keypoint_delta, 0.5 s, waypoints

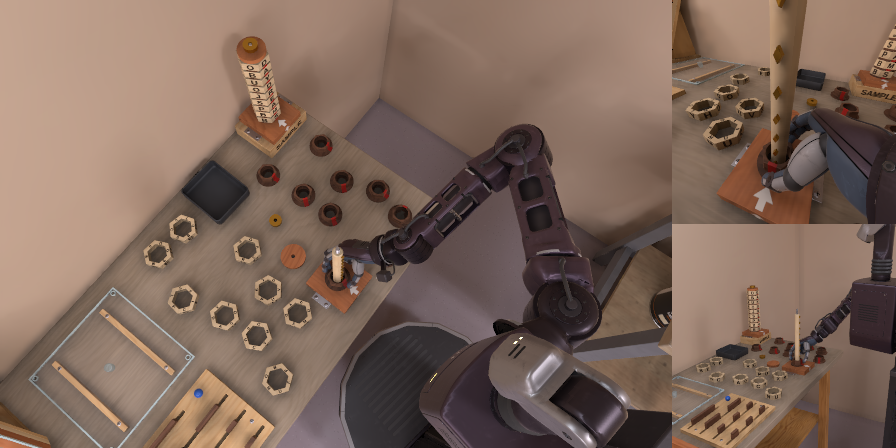R 5 1040 228, -35 81 -47, -80 1 60, 50, tips 13 8 104, 20 71 105, 5 71 105, -9 35 50, -18 34 45. Base. Camera 1083, 0 95 32, 100 0 0

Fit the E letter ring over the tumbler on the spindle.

R491470545505501498496500502t499496500i500504500m500504500r500500504l501499504
